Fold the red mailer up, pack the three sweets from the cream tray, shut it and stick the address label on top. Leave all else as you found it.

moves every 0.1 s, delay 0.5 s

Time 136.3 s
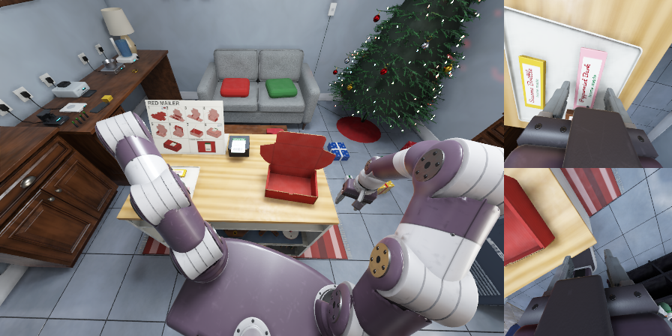C551 R593653331500600500591500459060e573545289 L402674362501600500505500400067e427561328 E521552

L500499499501500500497
hold
L501499499500500500478
hold
hold
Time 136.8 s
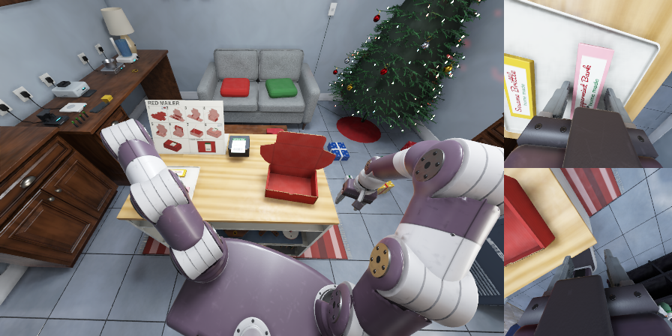C551 R593653331500600500591500459060e573545289 L400682361501600499506499400067e424567331 E521552

hold
hold
L500498499500500500490
hold
hold
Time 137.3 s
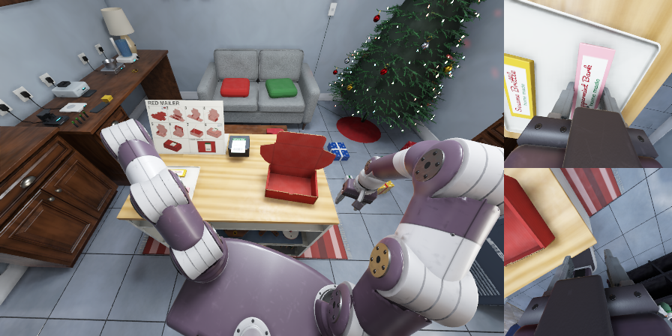C551 R593653331500600500591500459060e573545289 L400682361500600500505500400049e424567331 E521552

hold
L502480499
L506463500500500501500
L518463502500501501500
L533474504500502500500
L545484506500503499500
L551489507500504499500
L554491507500504499500
L555491508500504499500
